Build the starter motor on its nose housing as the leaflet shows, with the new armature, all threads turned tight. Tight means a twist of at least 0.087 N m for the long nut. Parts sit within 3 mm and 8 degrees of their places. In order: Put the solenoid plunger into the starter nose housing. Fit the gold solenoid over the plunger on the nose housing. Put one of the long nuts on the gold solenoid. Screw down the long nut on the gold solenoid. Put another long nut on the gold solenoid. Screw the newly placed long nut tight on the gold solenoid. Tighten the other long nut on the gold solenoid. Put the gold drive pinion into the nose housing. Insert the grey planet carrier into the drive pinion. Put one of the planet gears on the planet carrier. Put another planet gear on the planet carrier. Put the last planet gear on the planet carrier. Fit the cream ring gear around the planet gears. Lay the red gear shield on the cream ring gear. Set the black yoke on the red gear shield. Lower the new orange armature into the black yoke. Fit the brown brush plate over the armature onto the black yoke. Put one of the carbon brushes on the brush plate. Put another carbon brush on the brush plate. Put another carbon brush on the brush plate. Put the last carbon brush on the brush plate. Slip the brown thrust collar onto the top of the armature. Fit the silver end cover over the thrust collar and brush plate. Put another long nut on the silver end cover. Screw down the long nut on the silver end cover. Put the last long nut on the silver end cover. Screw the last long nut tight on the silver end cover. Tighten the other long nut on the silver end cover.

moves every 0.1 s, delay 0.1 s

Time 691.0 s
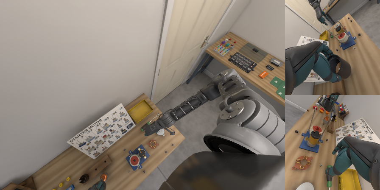C564 R514714275500600500407500464036t515512625i515581626m506544574r490540566e601613320 L439703196489599507440499420064t516494625i524415625m506415625r490458556e434597108

L543480529501504499500e509518502
L542479529500503500500e514524503
L542479529500503500500t501460492r500499500e517528505
L542479528500504500500e520532507
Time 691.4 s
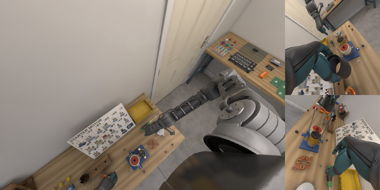C564 R514714275500600500407500464036t515512625i515581626m506544574r490540566e601613320 L457695208489599508436499423064t516494625i524415625m506415625r490458556e440606109

L543479528501504500500e522534511
L543479529501504499500e524536515
L542483529500504499500e525538519
L539497527500504500500e526538523
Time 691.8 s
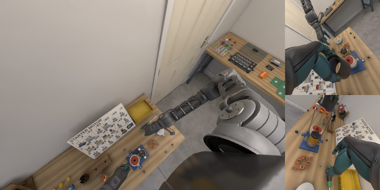C564 R514714275500600500407500464036t515512625i515581626m506544574r490540566e601613320 L475688220490599509431500427064t515494625i524415625m506415625r490457556e450622115

L534515522500503500500e525533523
L521534513500502500500e518522517
L508546505500502500500e511513512
L500547501e506508509
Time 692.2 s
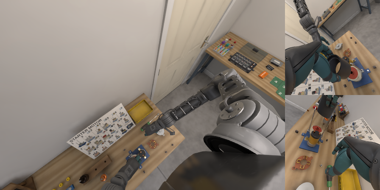C564 R515714275500600500407500464036t515512625i515581626m506544574r490540566e601613320 L486697228490599509428499430064t515494625i524415625m506415625r490457556e458632123

L499541500e505507508
L500531500e504506507
L500523500e503505506
L500512500
